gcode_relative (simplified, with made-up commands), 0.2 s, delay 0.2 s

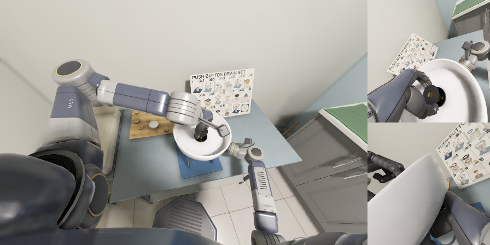R 403 6 138, -42 90 -14, 91 42 0, 15, tips 14 27 124, 15 67 125, 7 46 63, -10 43 56, -22 42 51. L 400 11 248, 0 0 -100, -93 38 0, 47, tips 16 -15 124, 24 -77 125, 7 -76 125, -10 -41 61, -22 -40 55. Base. Head 13 52. Camera 107 17 660, 60 14 -79, 23 -97 0

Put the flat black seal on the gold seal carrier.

T1 G91 G1 X0.0 Y0.0 Z0.0 A0.0 B0.0 C0.0 S0.4
T2 G91 G1 X1.2 Y-1.0 Z-6.5 A0.0 B0.0 C0.0 S32.1
